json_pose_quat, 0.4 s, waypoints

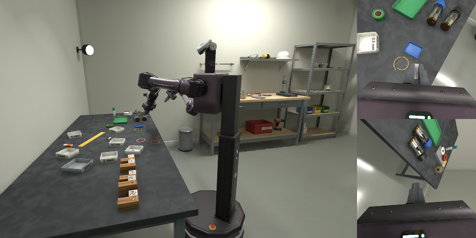R 653 -334 1046, 68 10 -73, 73 -4 68, 0. L 617 27 988, 55 -16 -82, -29 -96 0, 9. Base. Camera -440 1307 1359, 48 -84 -25, -87 -50 0
{"right": {"position": [0.653, -0.334, 1.046], "rotation": [0.219, 0.656, 0.659, 0.297], "gripper": 0.000}, "left": {"position": [0.617, 0.027, 0.988], "rotation": [0.043, 0.944, -0.140, 0.295], "gripper": 0.009}, "base": [0.000, 0.000, 0.000]}

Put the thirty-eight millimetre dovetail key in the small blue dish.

{"right": {"position": [0.650, -0.329, 1.049], "rotation": [0.222, 0.655, 0.659, 0.296]}, "left": {"position": [0.615, 0.031, 0.989], "rotation": [0.046, 0.944, -0.139, 0.297], "gripper": 0.000}, "base": [0.005, -0.004, -0.015]}
